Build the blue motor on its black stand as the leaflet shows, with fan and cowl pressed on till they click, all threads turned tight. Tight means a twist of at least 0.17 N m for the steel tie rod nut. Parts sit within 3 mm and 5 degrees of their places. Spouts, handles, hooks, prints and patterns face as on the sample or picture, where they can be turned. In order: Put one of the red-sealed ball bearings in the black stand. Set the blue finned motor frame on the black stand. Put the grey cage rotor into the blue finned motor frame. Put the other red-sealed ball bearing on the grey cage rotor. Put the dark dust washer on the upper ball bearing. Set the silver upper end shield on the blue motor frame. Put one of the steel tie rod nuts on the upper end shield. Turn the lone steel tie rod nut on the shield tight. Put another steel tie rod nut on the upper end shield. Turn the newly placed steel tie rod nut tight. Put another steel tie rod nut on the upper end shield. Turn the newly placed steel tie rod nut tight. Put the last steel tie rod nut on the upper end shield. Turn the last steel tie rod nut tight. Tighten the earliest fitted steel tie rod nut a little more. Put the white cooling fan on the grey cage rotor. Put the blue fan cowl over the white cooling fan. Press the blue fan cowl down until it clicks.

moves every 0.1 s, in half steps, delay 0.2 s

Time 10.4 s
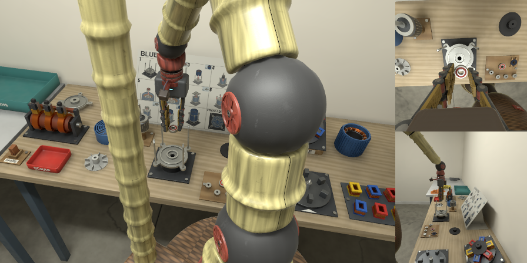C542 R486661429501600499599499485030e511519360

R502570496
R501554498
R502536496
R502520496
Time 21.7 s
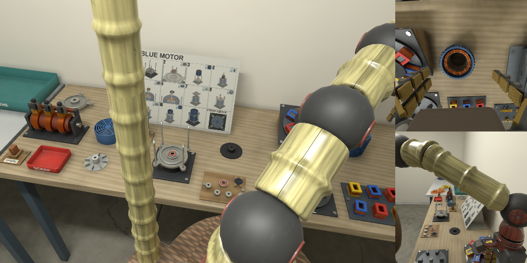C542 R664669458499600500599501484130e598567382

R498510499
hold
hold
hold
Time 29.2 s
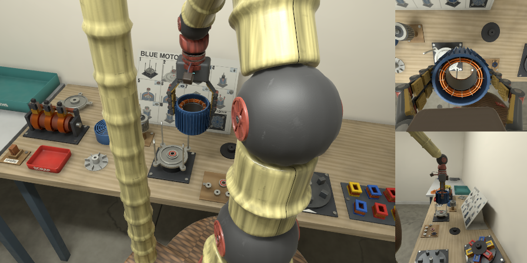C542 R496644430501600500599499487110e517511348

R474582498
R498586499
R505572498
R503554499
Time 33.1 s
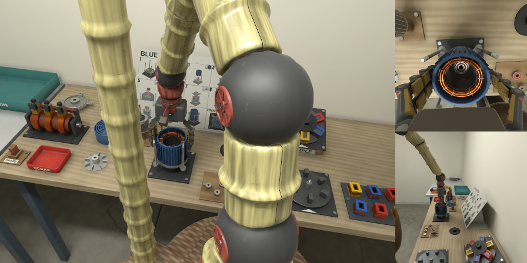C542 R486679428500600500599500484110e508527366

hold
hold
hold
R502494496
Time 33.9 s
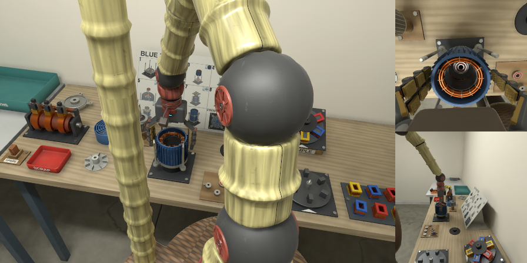C542 R486679428500600500599500484124e508526366

R499416497500500500460
R501400498500500500460
R497392501
R491394509
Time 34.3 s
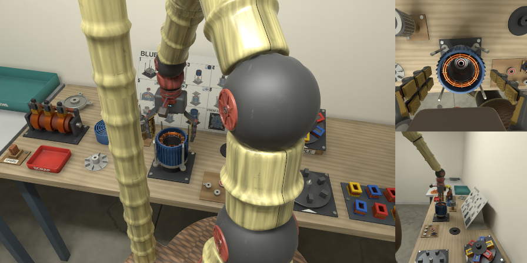C542 R486666428500600501599500484124e511518357

R470418531498500499460
R447446556498500499460
R432474572498500499460
R425490576500500500460
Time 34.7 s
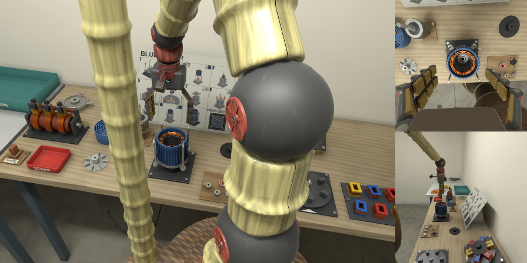C542 R482647432500600501599500485098e511515354

R426496574500500500460
R429496573502500501460
R435498567502500501462
R443502560
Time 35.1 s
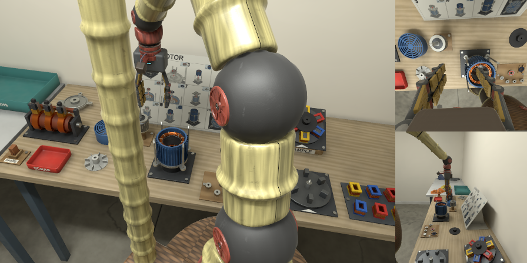C542 R467645448501600500599499484062e502523366

R454506548
R465506536
R477506522
R488504510
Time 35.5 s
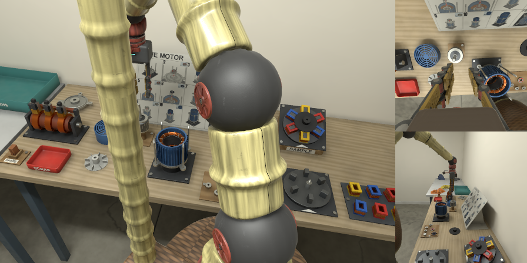C542 R456647460501600500599499484028e496531375

R497504501
hold
hold
hold
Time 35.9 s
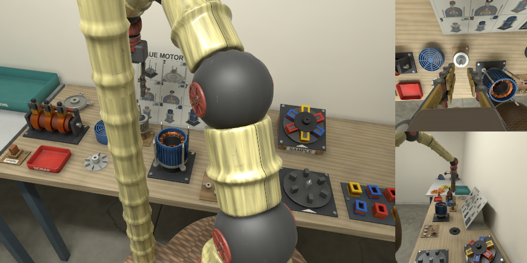C542 R453648463501600500599499484028e495533377

hold
hold
R502494496
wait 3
R502508496
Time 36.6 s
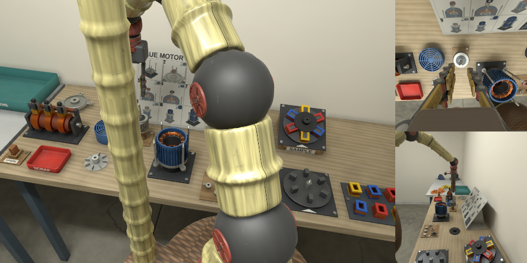C542 R453648463500600500599500484028e495533376

R502522496
R502544496
R501560498
R502572496
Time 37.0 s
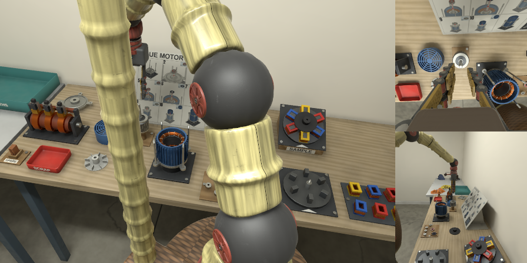C542 R453653463500600500599500484028e495535378

R502570496
R501556498
R501542498
R502526496
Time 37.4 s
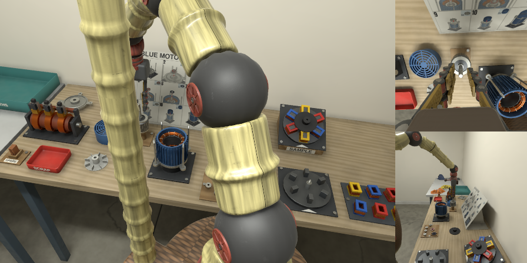C542 R453668463501600500599499484028e493541382

R503518495
hold
hold
hold
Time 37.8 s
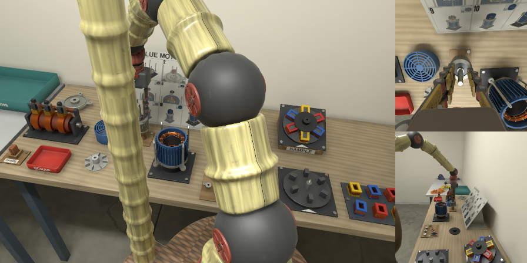C542 R454672463501600500599500484028e492543383

R499496497499498502472
hold
R501496498500500500500
hold
hold
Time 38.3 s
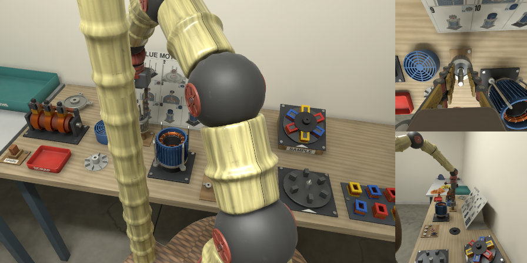C542 R453672463500600500599500485028e492543384

hold
hold
hold
hold
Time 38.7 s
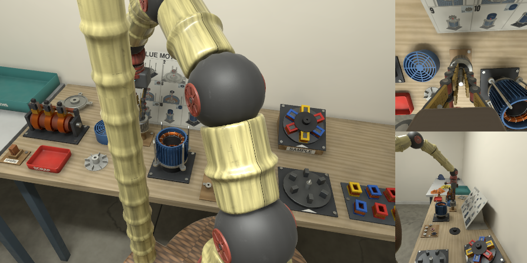C542 R453672463500600500599500485010e492543384

hold
hold
hold
hold
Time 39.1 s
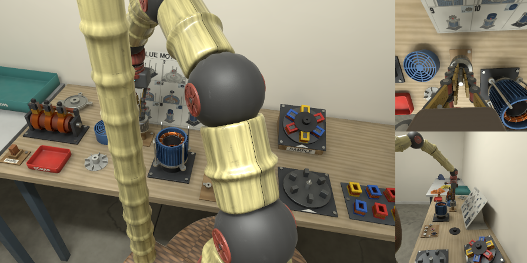C542 R453672463500600500599500485009e492543384

hold
R502484496
R502472496
R501448498
R499424497
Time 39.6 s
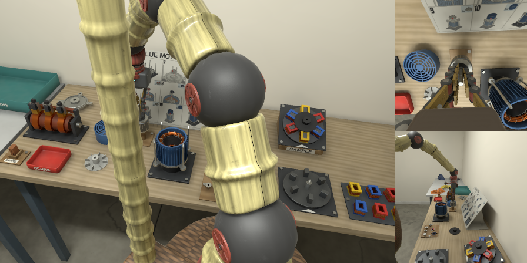C542 R454672463500600500599500485009e492543383

R499398497
R500388496
R503380495
R508378489
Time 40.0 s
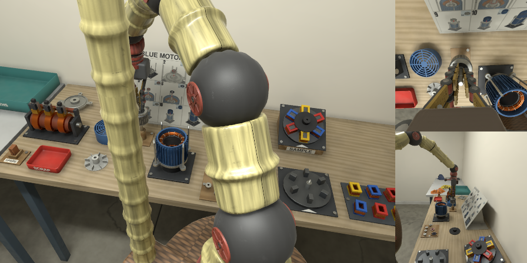C542 R454658463500600500599500485009e495535378

R521378477
R537386461
R555410439
R567432425
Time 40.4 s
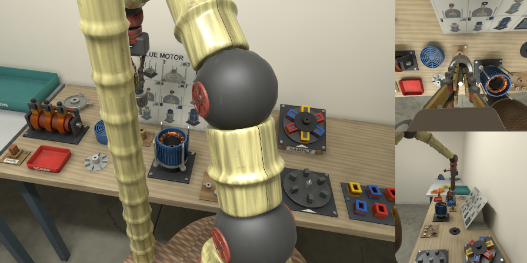C542 R455639461500600500599500485009e498527372

R577460416
R580478414
R583490413
R577498414
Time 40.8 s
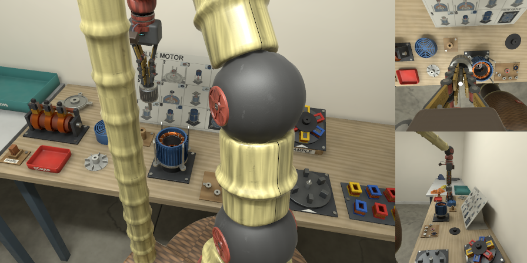C542 R470625445500600501599500485009e510512353

R562528431
R542562452
R521580477
R506574494
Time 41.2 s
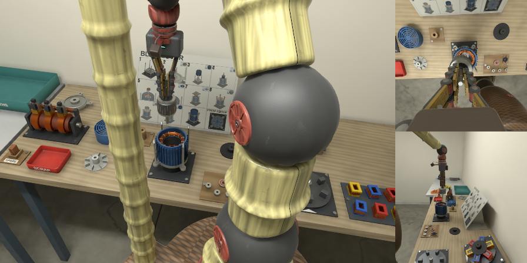C542 R485630430500600501599500485009e516509344

R501560498
R500546496
R502528492
R501512494
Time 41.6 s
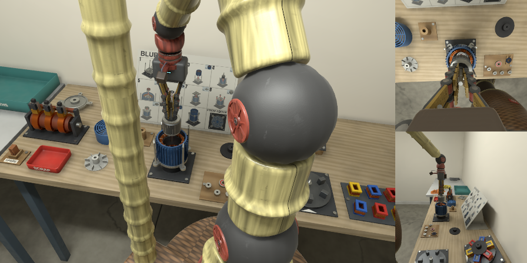C542 R486647429500600500599500485009e514513350

R502500496
hold
hold
hold
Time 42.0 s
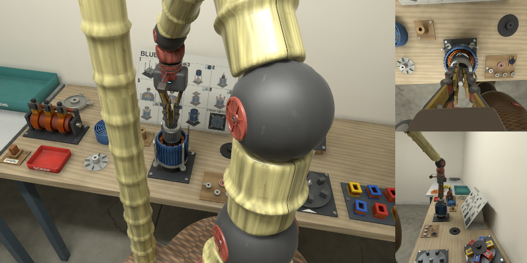C542 R486651428500600500599500485009e513514351

hold
R500494496
R500500496
R502502496
R501502498
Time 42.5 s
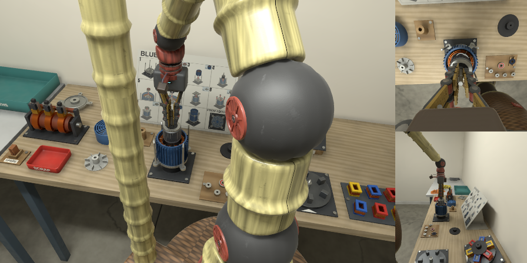C542 R486652428500600500599500485009e513514352

R501500498
R499502497
R499500497
R502500496502500501500
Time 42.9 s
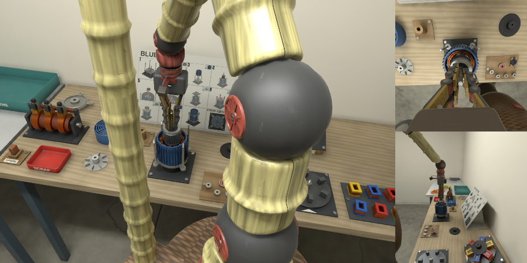C542 R486654429500600500599500485009e513515353

R502500496
R502502496
R499502497
R499502497
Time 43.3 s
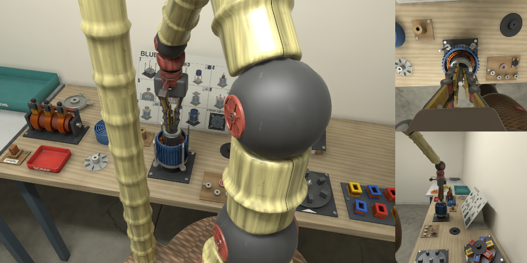C542 R486657428500600501599500485009e513516354

R501502498
R502502496
R502502496
R502504496
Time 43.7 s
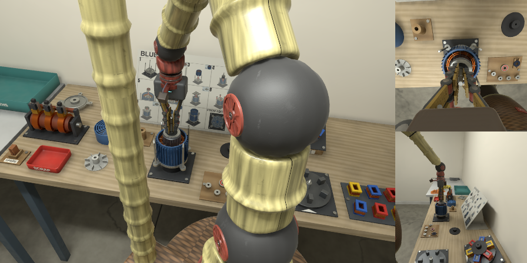C542 R486659429500600501599500485009e512517355

R502508496
R502510496
R502514496
R500518496
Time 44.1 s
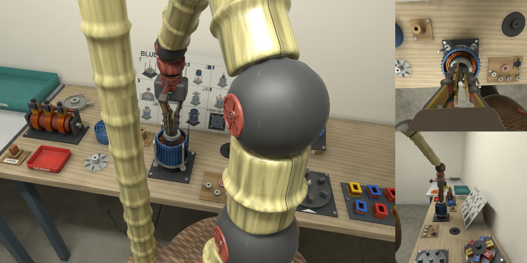C542 R486659429500600501599500485009e512518356

R500520496
R502524496
R502524496
R502524496
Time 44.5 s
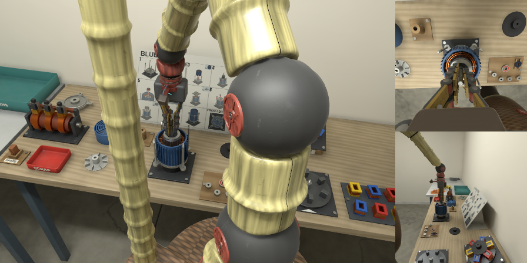C542 R486661429500600500599500485009e511519357

R502524496
R502524496
R502524496
R502524496
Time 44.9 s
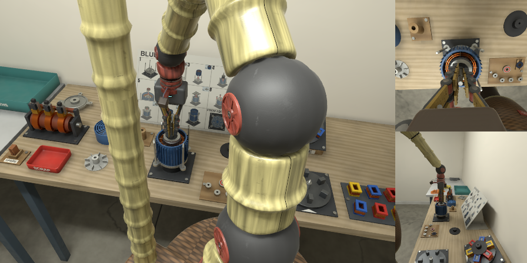C542 R486663429500600500599500485009e511519359

R501524494
R501524494
R501524494
R503524495
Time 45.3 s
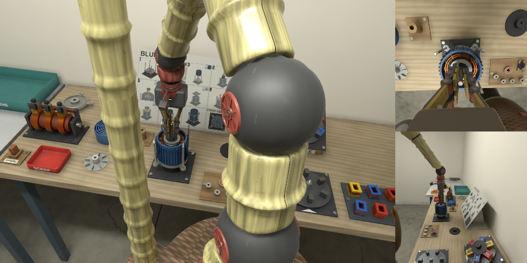C542 R486666429500600500599500485009e510521360

R504524493
R504524493
R504524493
R502524492
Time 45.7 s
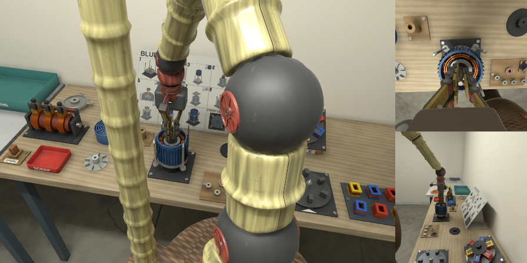C542 R486668429500600501599501485009e510522361

R502528492
R503532490
R501492498
hold
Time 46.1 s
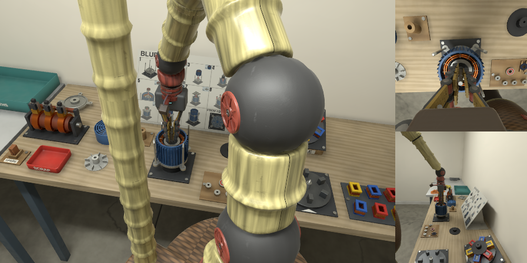C542 R486668429499600501599501485009e510522362

hold
hold
hold
hold
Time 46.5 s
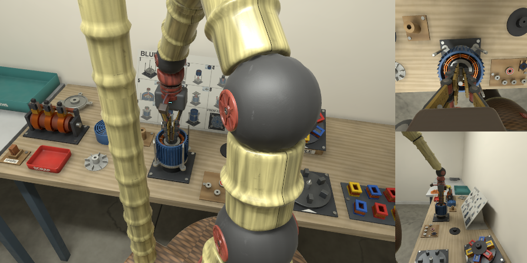C542 R486668429500600500599500485009e510522361

R502490496500500500500
hold
hold
hold
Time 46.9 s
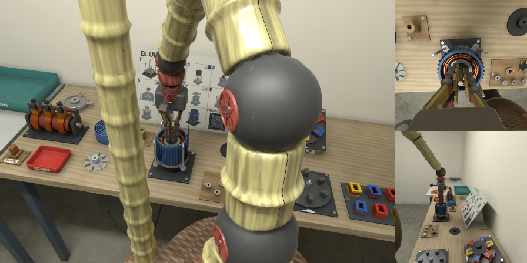C542 R486668429500600500599500485009e510521361

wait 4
R502496496500500500513
hold
hold
hold
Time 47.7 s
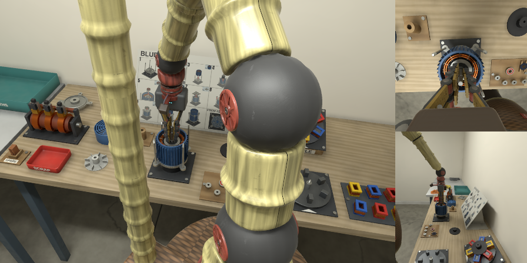C542 R486668429499600500599501485009e511521361

hold
hold
R499496497
R500488496
